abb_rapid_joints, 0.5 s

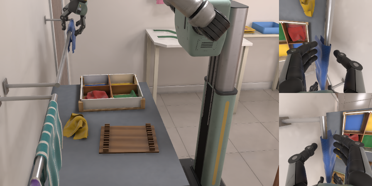R joints 134 32 -127 85 -67 21 -39, 677 -261 431, 37 1 -93, -93 0 -37, 44, tips 0 -32 145, 23 30 146, 0 30 146, -23 29 146. L joints 129 -13 -126 58 -64 35 -17, 677 -72 429, 37 1 -93, 93 -1 37, 45, tips 0 32 145, 23 -30 147, 0 -30 147, -23 -30 147. Torso joints 801. Base. Camera 578 1407 800, -15 -88 -44, -99 15 3
T_ROB_R: MoveAbsJ [133.8,32.2,-126.9,84.9,-66.7,20.8,-39.1], vmax, fine, tool0;
T_ROB_R: g_MoveTo 44.0;
T_ROB_R: Set_thumb [0.0,-32.0,144.9];
T_ROB_R: Set_index [23.0,29.5,146.4];
T_ROB_R: Set_middle [0.0,29.7,146.4];
T_ROB_R: Set_ring [-23.0,29.5,146.4];
T_ROB_L: MoveAbsJ [128.9,-13.3,-125.9,57.8,-63.7,34.7,-16.5], vmax, fine, tool0;
T_ROB_L: g_MoveTo 44.7;
T_ROB_L: Set_thumb [0.0,31.9,145.1];
T_ROB_L: Set_index [23.0,-30.0,146.6];
T_ROB_L: Set_middle [0.0,-30.5,146.7];
T_ROB_L: Set_ring [-23.0,-30.1,146.5];
Set_torso [801.1];
Set_base [0.0,0.0,0.0];

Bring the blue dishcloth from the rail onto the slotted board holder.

T_ROB_R: MoveAbsJ [133.1,32.1,-127.0,84.8,-66.2,20.4,-39.1], vmax, fine, tool0;
T_ROB_R: g_MoveTo 43.6;
T_ROB_R: Set_thumb [0.0,-31.6,144.8];
T_ROB_R: Set_index [23.0,29.7,146.4];
T_ROB_R: Set_middle [0.0,29.9,146.4];
T_ROB_R: Set_ring [-23.0,29.0,146.4];
T_ROB_L: MoveAbsJ [127.8,-13.8,-125.8,56.3,-64.7,34.6,-17.9], vmax, fine, tool0;
T_ROB_L: g_MoveTo 44.2;
T_ROB_L: Set_thumb [0.0,31.2,145.1];
T_ROB_L: Set_index [23.0,-30.4,146.7];
T_ROB_L: Set_middle [0.0,-29.8,146.6];
T_ROB_L: Set_ring [-23.0,-30.3,146.3];
Set_base [0.0,-0.2,0.0];
